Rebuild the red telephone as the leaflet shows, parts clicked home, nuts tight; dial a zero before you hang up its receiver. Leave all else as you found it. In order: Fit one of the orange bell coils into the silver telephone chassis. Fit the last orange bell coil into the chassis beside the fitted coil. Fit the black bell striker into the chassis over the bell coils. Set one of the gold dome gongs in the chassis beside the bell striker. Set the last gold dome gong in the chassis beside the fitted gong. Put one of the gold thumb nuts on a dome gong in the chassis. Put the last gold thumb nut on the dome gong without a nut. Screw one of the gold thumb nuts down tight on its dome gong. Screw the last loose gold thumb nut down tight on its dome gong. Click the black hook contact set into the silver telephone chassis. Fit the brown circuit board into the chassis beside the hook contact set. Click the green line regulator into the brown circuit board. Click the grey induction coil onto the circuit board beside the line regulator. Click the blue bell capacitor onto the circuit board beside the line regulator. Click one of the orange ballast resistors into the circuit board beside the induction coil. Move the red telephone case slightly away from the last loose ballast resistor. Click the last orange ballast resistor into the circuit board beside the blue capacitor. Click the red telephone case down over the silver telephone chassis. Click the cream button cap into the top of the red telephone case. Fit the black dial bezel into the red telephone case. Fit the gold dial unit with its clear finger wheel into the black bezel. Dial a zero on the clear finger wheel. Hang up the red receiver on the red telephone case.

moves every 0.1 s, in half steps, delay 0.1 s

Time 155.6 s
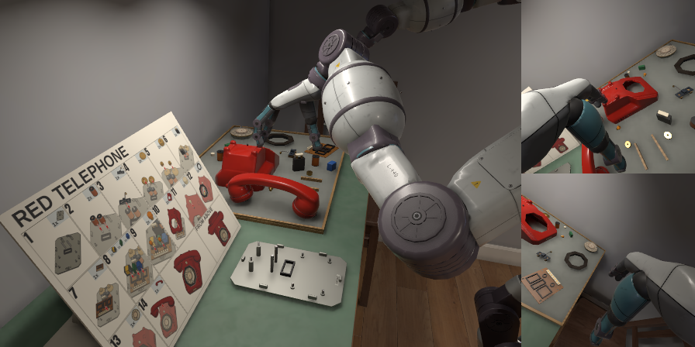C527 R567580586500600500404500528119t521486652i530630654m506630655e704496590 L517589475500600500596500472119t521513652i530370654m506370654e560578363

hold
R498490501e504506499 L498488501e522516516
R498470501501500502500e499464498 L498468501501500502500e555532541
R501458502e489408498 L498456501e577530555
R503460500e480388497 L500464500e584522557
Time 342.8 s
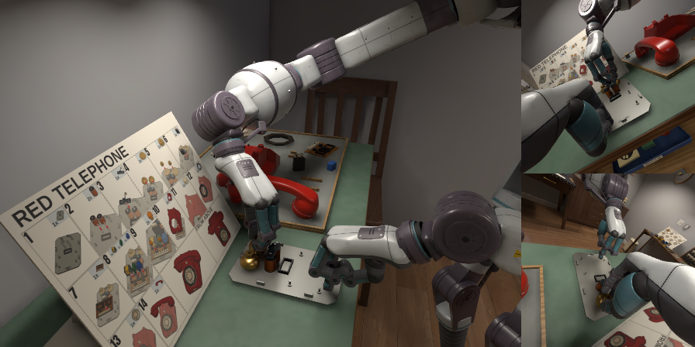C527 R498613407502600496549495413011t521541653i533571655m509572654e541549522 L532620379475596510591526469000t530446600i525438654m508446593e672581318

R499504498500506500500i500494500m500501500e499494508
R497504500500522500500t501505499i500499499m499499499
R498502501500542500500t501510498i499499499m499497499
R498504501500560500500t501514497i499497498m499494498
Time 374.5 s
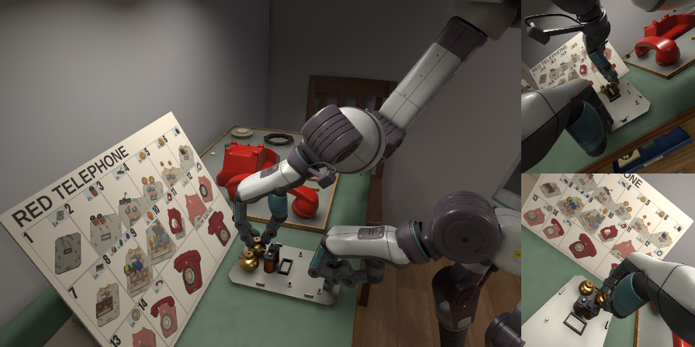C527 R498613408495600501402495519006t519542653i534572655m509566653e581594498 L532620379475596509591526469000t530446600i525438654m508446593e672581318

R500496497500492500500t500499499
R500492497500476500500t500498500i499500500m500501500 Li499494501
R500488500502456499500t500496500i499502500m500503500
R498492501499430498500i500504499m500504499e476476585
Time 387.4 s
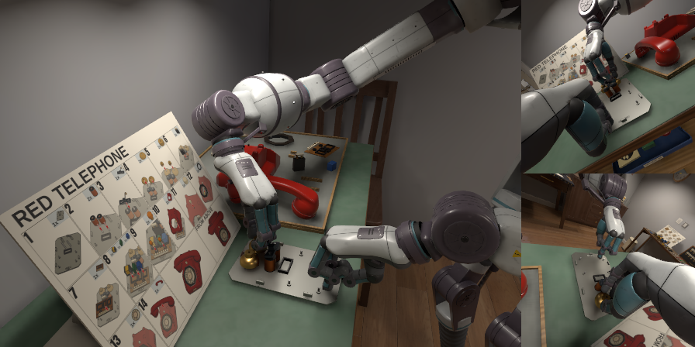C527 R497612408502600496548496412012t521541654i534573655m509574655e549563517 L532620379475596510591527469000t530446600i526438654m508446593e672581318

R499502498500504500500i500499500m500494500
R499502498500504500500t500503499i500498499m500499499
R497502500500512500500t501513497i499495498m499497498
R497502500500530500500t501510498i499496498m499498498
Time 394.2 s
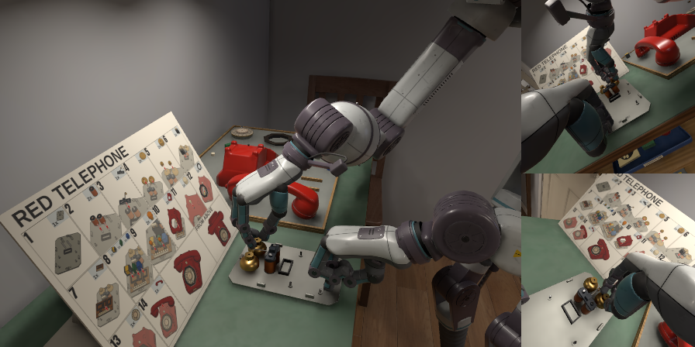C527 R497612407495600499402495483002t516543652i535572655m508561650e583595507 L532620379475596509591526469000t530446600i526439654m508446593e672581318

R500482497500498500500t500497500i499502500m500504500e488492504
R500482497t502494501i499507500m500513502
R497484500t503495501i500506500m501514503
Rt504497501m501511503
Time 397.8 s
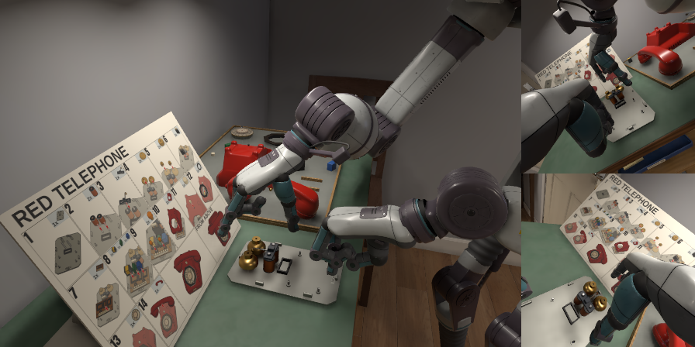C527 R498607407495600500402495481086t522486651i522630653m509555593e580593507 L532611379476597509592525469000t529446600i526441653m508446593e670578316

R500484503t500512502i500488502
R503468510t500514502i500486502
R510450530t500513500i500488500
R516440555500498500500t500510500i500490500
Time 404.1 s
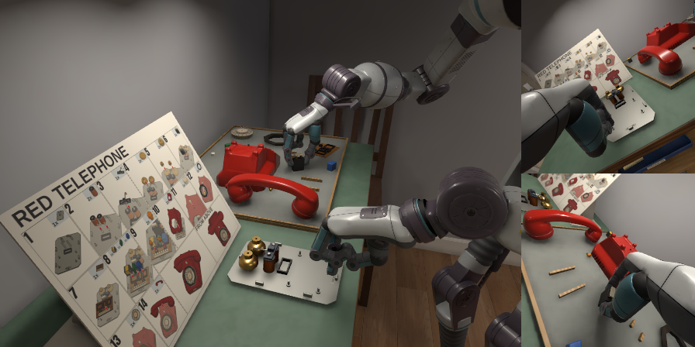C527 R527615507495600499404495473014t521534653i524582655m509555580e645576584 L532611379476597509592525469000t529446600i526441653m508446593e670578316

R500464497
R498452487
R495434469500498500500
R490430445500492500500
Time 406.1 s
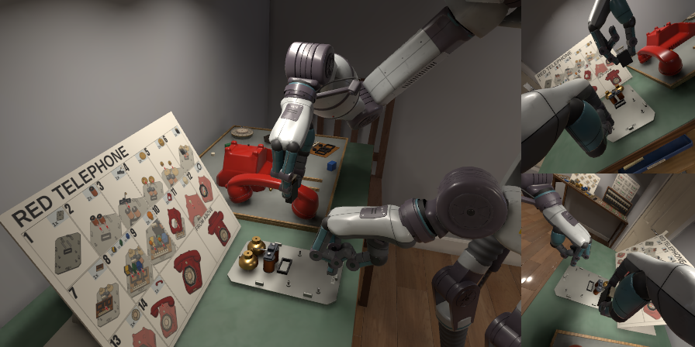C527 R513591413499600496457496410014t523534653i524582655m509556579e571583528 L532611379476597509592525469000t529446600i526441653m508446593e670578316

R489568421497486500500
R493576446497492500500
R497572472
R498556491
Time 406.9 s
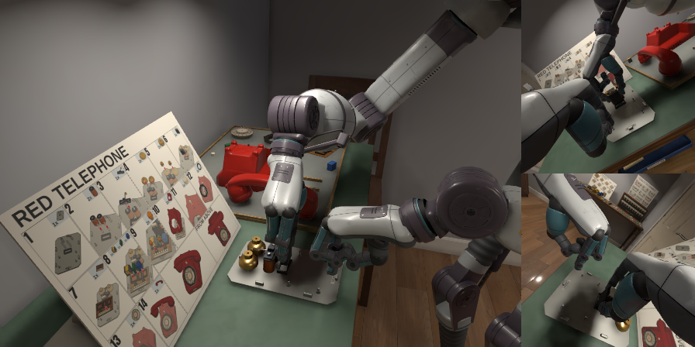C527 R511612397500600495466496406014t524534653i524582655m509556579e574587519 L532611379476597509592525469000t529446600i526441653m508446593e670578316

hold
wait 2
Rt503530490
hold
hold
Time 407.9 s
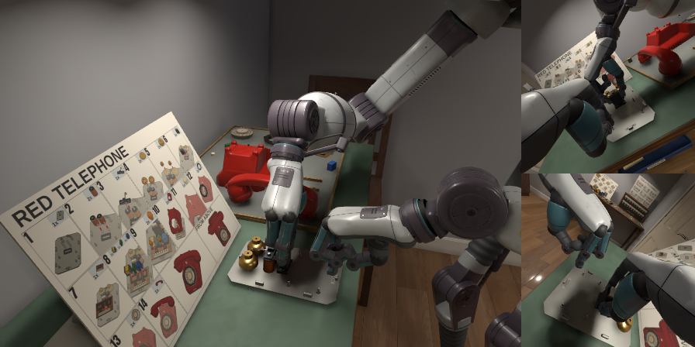C527 R510613397500600496468496405014t523534653i524582655m509556579e573587518 L532611379476597509592525469000t529446600i526441653m508446593e670578316

R500508500
R500506500
R500504500
hold
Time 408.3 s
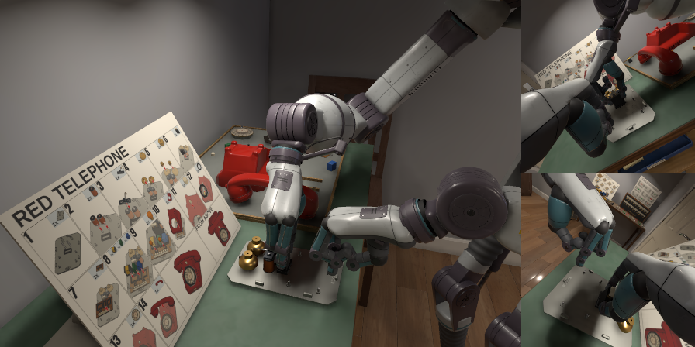C527 R510615397500600496468496405014t523534653i524582655m509556579e574587518 L532611379476597509592525469000t529446600i526441653m508446593e670578316

hold
R500508500
R500514500
R500520500
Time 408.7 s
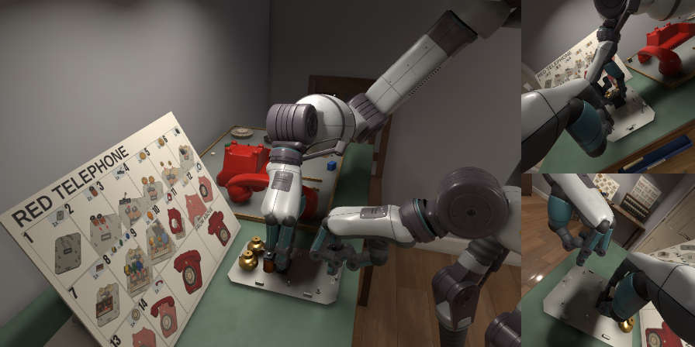C527 R510615396499600495468495405014t523534653i524582655m509556579e574587518 L532611379476597509592526469000t529446600i526441653m508446593e670578316

R500528500
R498534501t502529490
R498538501
R500538500
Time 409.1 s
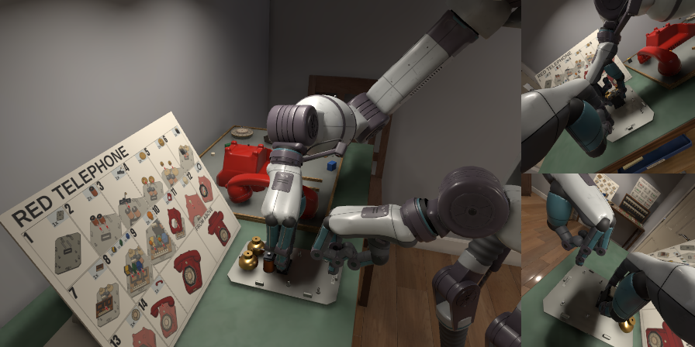C527 R510616396499600495469495405014t523535653i524582654m509556579e574587518 L533611380476597509592526469000t529446600i526441653m508446593e670578316

hold
R498536501
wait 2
R498528501
R498520501
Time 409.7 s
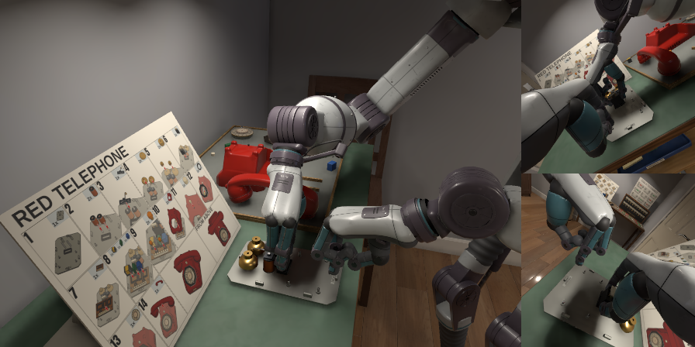C527 R510616396499600495468495405014t523535653i524582654m509556579e574588518 L533611380476597509592526469000t529446600i526441653m508446593e670579316

R498512501
R498506501t501522494i502478494
R498506501t500508498i500492498
R498506501t500500499i501500500
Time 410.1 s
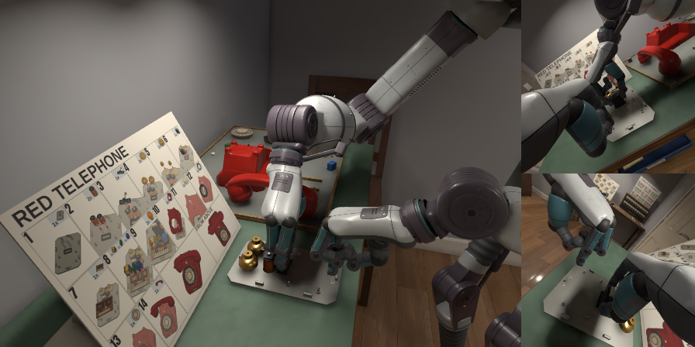C527 R510615396500600495469495405015t522534653i523582655m509556579e574587518 L532611379476597509592526469000t529446600i526441653m508446593e670579316

Rt500499500i501501500
R498506501
Ri500500499
Rt500498500i499502500
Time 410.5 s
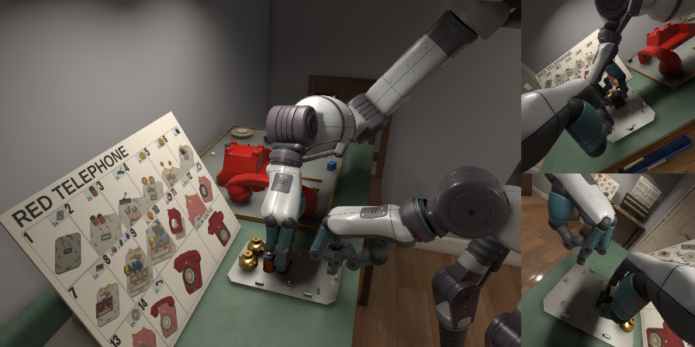C527 R510616397500600495469496405018t522532653i524584654m509556579e574587518 L532611379476597509592526469000t529446600i526441653m508446593e670578316

Rt500496500i499503500
Ri499503500
Rm500499503
R500500500m500499508
R500488500t499499500m500498509
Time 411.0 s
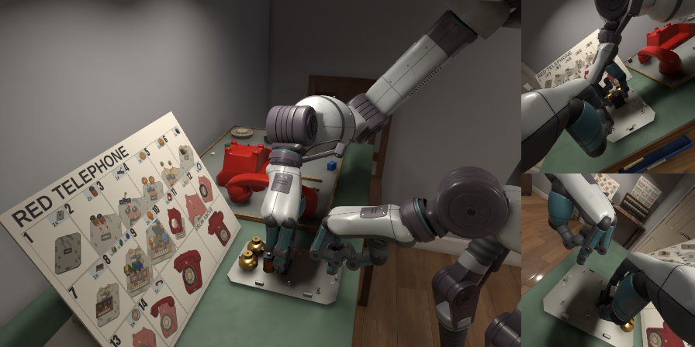C527 R510616397500600496468496405023t522528653i523588654m509555581e574587518 L532611379476597509592526469000t529446600i526441653m508446593e670578316

R500476500m500499509
R500470500i499501500m500500506
R501474502m500500503
R501484502m500501502
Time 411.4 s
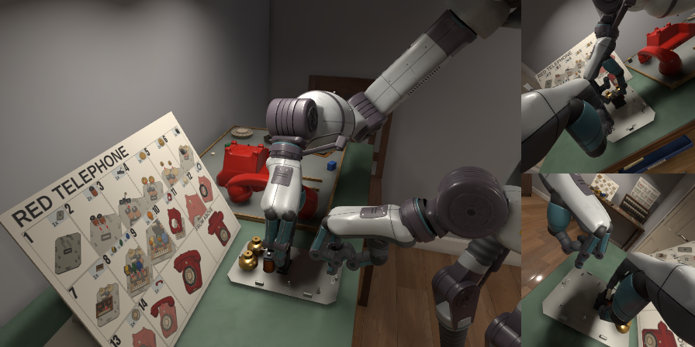C527 R510611397499600495469495405023t522528653i522588654m509554591e572586518 L532611379476597509592526469000t529446600i526441653m508446593e670578316

hold
hold
hold
R499498498
R500496500
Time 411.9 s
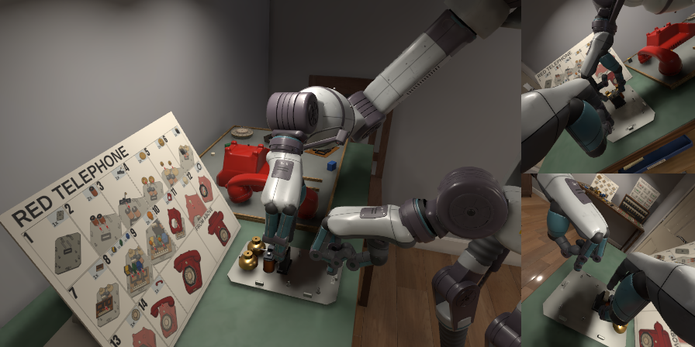C527 R510609397500600496468496405024t521528653i522589654m509554592e572586518 L532611379476597509592526469000t529446600i526441653m508446593e670578316

R500496500
hold
hold
hold
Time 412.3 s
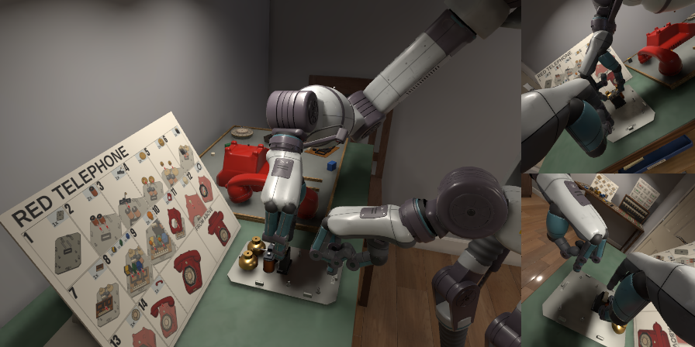C527 R510608397500600496468496405024t521528653i522589654m509554592e572586518 L532611379476597509592526469000t529446600i526441653m508446593e670578316

Rt500498501i500502501
Rt500490502i499512502
Rt499476502i499523502
Rt500468500i499534498
Rt500469497i500528496
hold
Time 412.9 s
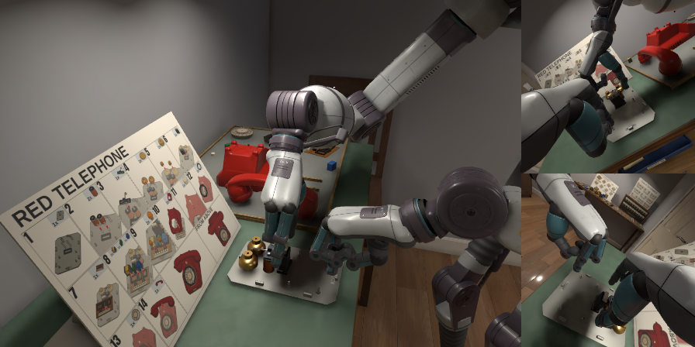C527 R510608397500600496468496405067t521500655i521619655m509555592e572586518 L532611379476597509592525469000t529446600i526441653m508446593e670578316

hold
hold
hold
hold
R502486506i500493502 L505488496503498500500
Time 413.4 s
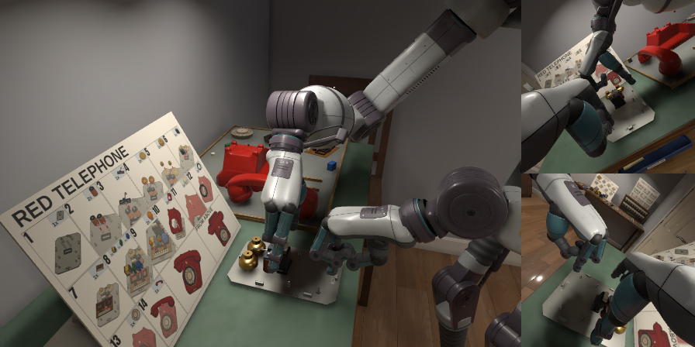C527 R510608397500600496468496405085t521487652i521629653m509555592e572586518 L532611379476597509592525469000t529446600i526441653m508446593e670578316

R505472516t500504501i500489502 L511476492506494501500
R513462545t500507501i500487501 L523476483514480505500
R523462575t500510501i500488500 L530486480524468509500
R530470602500504497500t500510500i500489500e529494588 L535496480528462514500
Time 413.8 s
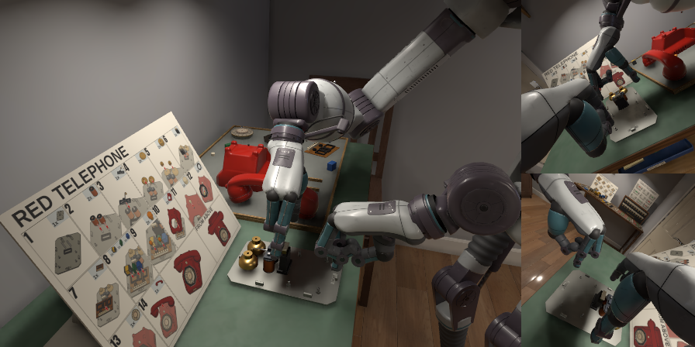C527 R512603403499600496468496405073t521492653i521616654m509555592e572584527 L535607377473595514594529481000t529446600i526441653m508446593e679581317

R534482617501506494500t500511500i500490500e542492601 L533500478527458517500
R534494621500508493500t500511500i500489494e550488609 L533506478525458521500
R533498622500508493500t500511500i501489488e553480613 L532510479522458523500
R534502621500508493500t501510498i503490484e558474613 L533514481519458526500
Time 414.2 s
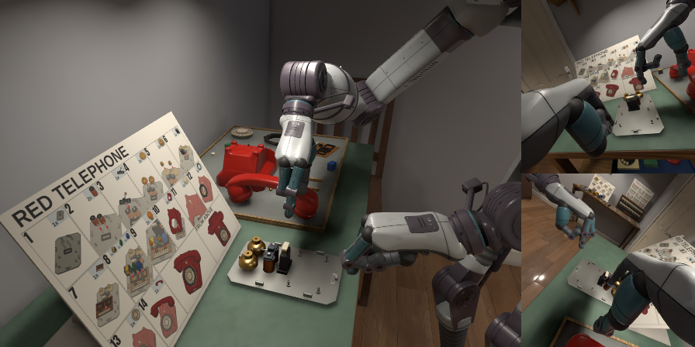C527 R519599428502600495464496407052t521505653i521601651m509555592e583581550 L541607373455587522589542515000t529446600i526441653m508446593e700593337

R533502622500508493500t501510491i503492486e563464613 L533518481517458527500
R534502624500508493500t502511484i502491492e564456611 L530524483515460527500
R534502624500508493500t502510482i501497497e569446611 L525530487509466523500
R533506620501508492500t501508488i500497500e571440604 L517534493503478515500
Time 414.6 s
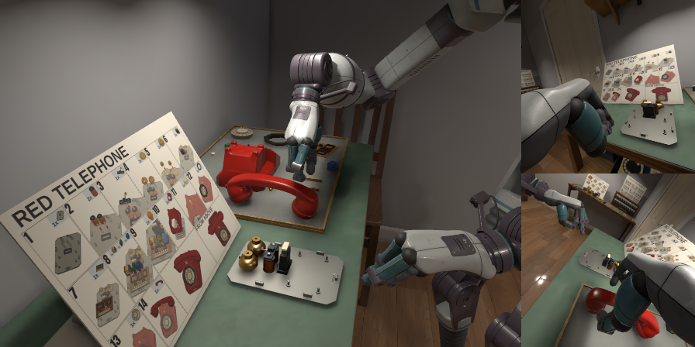C527 R526599454505600493458496409031t523520642i525589635m509555592e598572574 L547610369435574518572553545000t529446600i526441653m508446593e715604373

R530502615500508493500t500504495i500498500e571432597 L508526494500490507500
R528504606500508493500t500503499e569432588 L505522496
R528504599500508493500e569440574 L503516498
R526500600501508494500t500502500i500499500e588484539 L499506498
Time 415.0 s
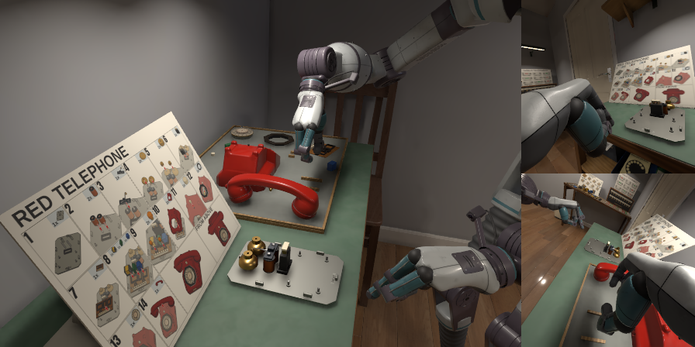C527 R533599478509599492453498412024t524526634i525587635m509555592e613558593 L549615368430570514566556550000t529446600i526441653m508446593e718605381

R529502608501508494500t500502500e614530506
R532504615500508493500t500504499i500497499m500500499e615524505
R533504620500508493500t500502500i500499500m500500501e605496517
R532504621501508494500t500502499i500498499m500499500e596482519
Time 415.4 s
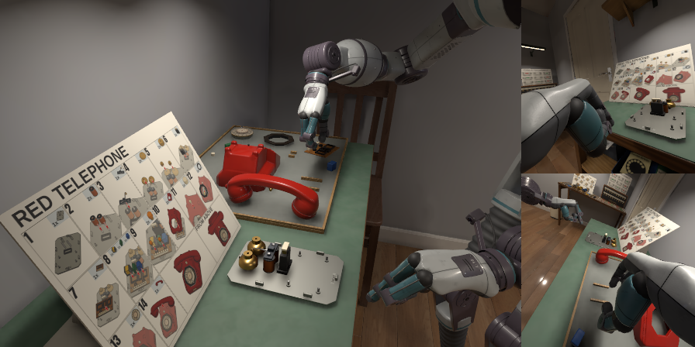C527 R540599502513599490447498415020t524529633i525585635m509555592e638561596 L549616367430570514566556550000t529446600i526441653m508446593e718605381

R532506621501508494500t500501500i500501500m500500501e591482513 L498500501
R530512619500508493500e585488504
R531522616
R529530603502504496500
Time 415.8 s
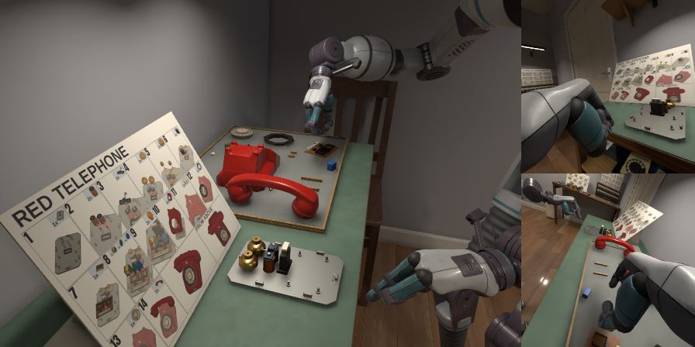C527 R547601527516598488442499418019t524531633i525585635m509554593e657559597 L549615367430570514566556550000t529446600i526441653m508446593e717605381

R521538576
R513538548 L500500500
R506534525
R503526510
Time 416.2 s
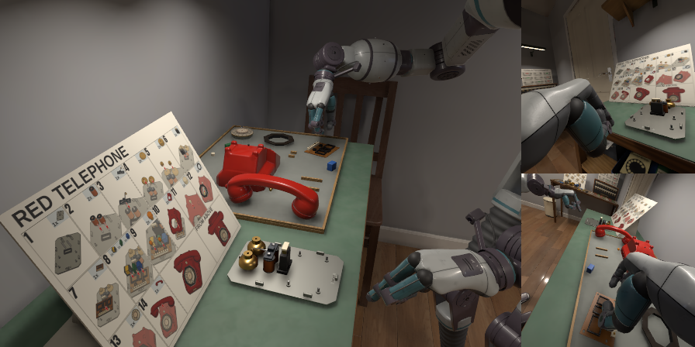C527 R551608542517598488441500419019t524531633i525586635m509555593e664559596 L549615368430570514566556550000t529446600i526441653m508446593e717605381

R501516504500500500500
R498508501
R500504500
R500502500
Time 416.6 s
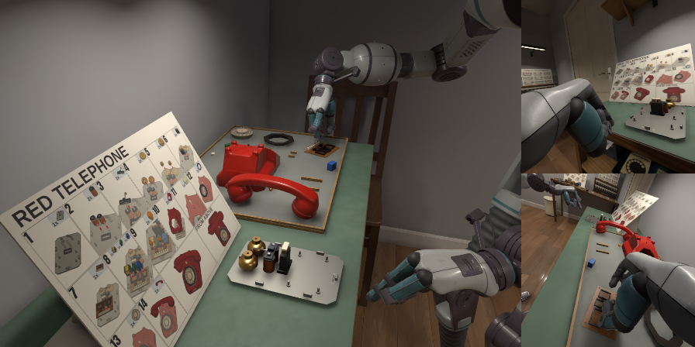C527 R551611543517598488441500419019t524531633i525586635m509555593e664559595 L549615367430570514566556550000t529446600i526441653m508446593e717605382

hold
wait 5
L500498500
hold
hold
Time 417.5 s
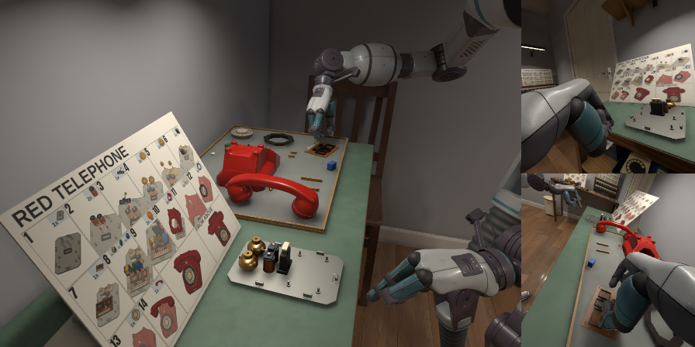C527 R551611543517598488441500419019t524531633i525586635m509555593e664559595 L549615367430570514566556550000t529446600i526441653m508446593e717605382

hold
R503518500
R504538499
R504548499
R503546500502500499500
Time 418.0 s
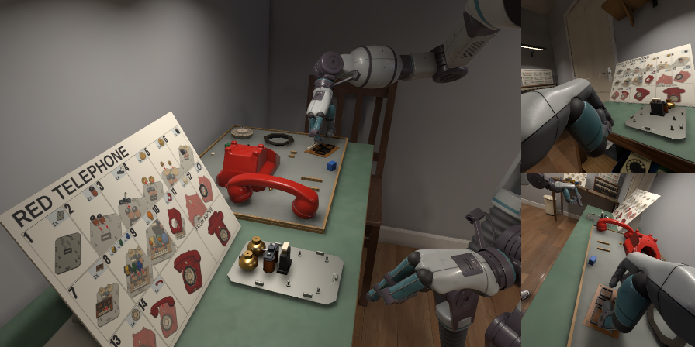C527 R552617543517598488441500419019t524531633i525586635m509555593e665561594 L549615367430570514566556550000t529446600i526441653m508446593e717605381

R501534502
R500522500
R502510499
Ri500501501
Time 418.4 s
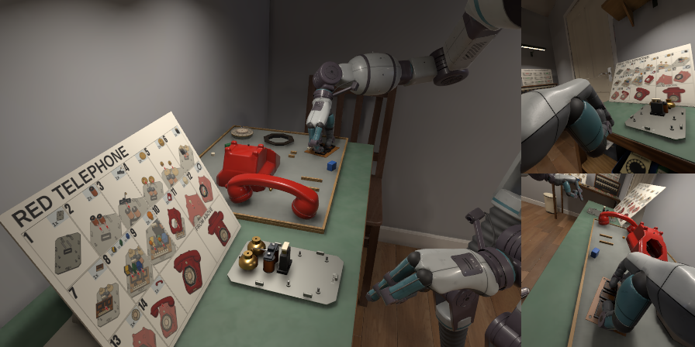C527 R552623543517598488441501419019t524531633i526585634m509555593e665562593 L549615367430570514566556550000t529446600i526441653m508446593e717605382

hold
Rt500502500i500500501
Rt500505500i500496501
hold
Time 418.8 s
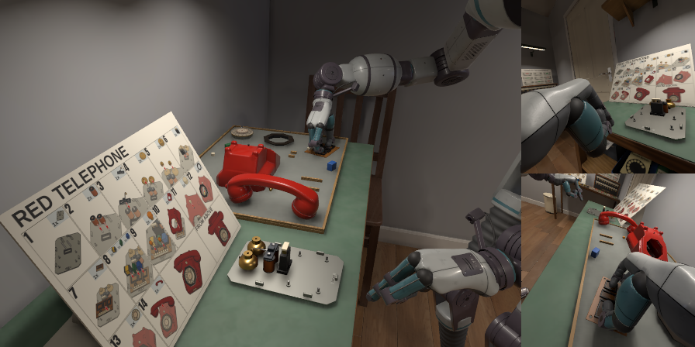C527 R552623543517598488441500419017t524532633i526584635m509555593e665563593 L549615367430570514566556550000t529446600i526441653m508446593e717605382

Ri500495500
R500502500t500498500i501495500
Rt500501499i500497499m500500499
Rt501507497i502492497m500500496
Rt501514494i502488494
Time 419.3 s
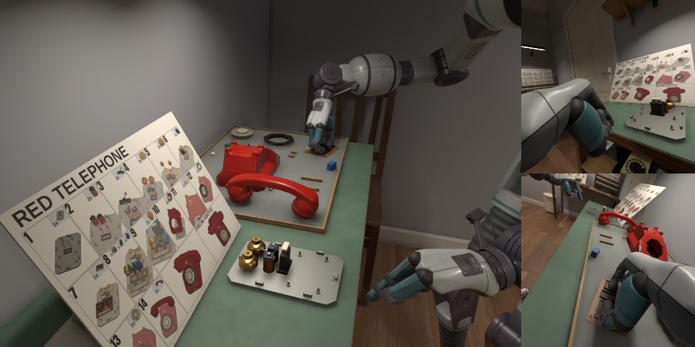C527 R552623543517598488441501419015t524532634i526580635m509555593e665563593 L549615367430570514566556550000t529446600i526441653m508446593e717605381

Rt501515494i502486493m500500496
Rt501517494i502484493m500500496
Rm500500496
Rm500500496
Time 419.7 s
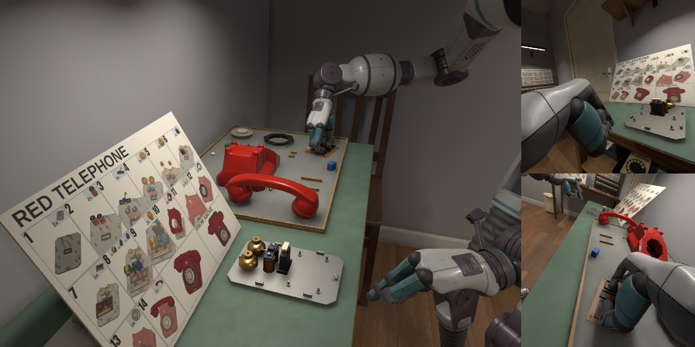C527 R552623543517598488441501419015t524533634i526581636m509555587e665562593 L549615367430570514566556550000t529446600i526441653m508446593e717605381

Rm500500496
hold
Rm500500496
R500502500
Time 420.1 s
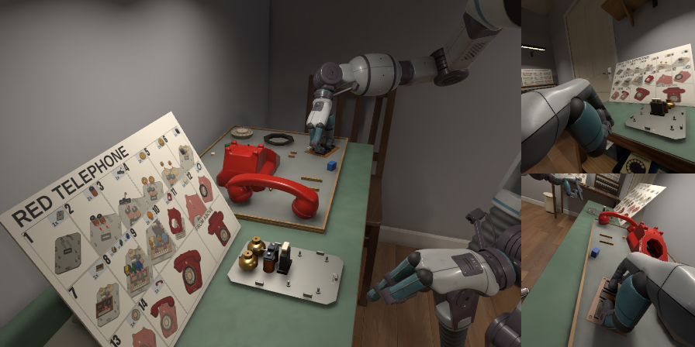C527 R552623543517598489441501419014t524533634i526581636m509555583e665562593 L549615367430570514566556550000t529446600i526441653m508446593e717605381

R500494500
R500484500m500501498
R500468497
R500456493
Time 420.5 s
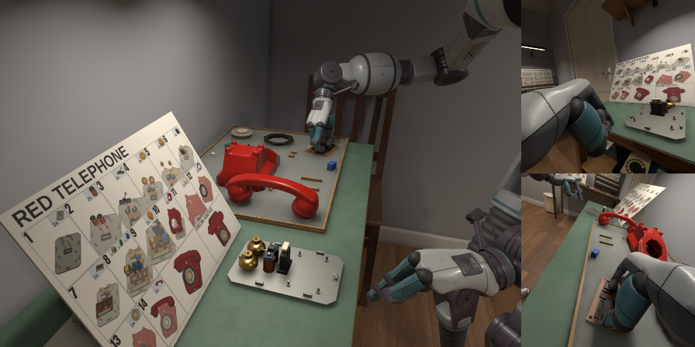C527 R552621543517598489441501419015t524533634i526581636m509555579e665561594 L549615368430570514566556550000t529446600i526441653m508446593e717605382

R496438478500496500500
R491426457500490500500
R484432430499474498500
R481448410499460498500
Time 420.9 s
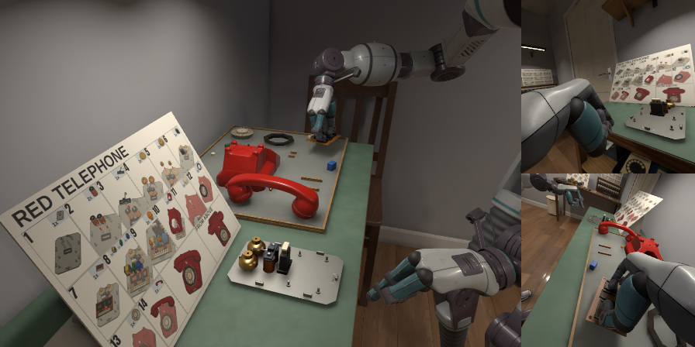C527 R551607536517598490446501416015t524533634i526581636m509556579e657558598 L549615368430570514566556550000t529446600i526441653m508446593e717605382

R480464408499448498500
R482478414499444498500
R483488423499444498500
R485494429498446501500e375464502
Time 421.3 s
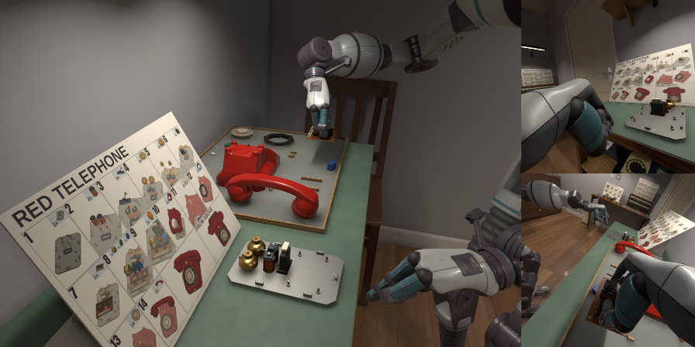C527 R547600517521598498481501402015t524533634i526581636m509556579e629551602 L548615367430570513566556550000t529446600i526441653m508446593e717605382

R488496439497454500500e386448504
R492498452497464500500e402444502
R490498460497468500500e418458493
R493502460497468500500e433496477
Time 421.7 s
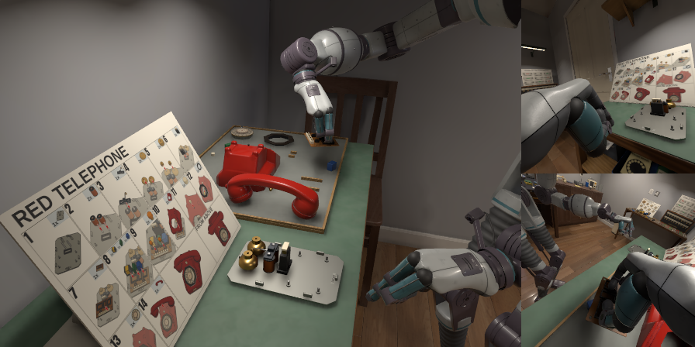C527 R545599505521598504514501401015t524533634i526581636m509556579e607540601 L548615367430570513566556550000t529446600i526441653m508446593e717605382

R491498457498468501500
R490502453500466500500
R491498450500464500500
R489496444500458500500
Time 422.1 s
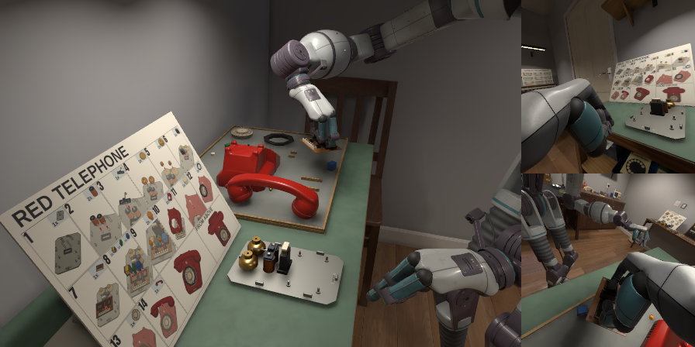C527 R543599496519598509538501408015t524533634i526581636m509556579e595549591 L549615368430570513566556550000t529446600i526441653m508446593e717605382

R487496435500450500500
R486496426500446500500
R486498423500444500500
R488498422500442500500
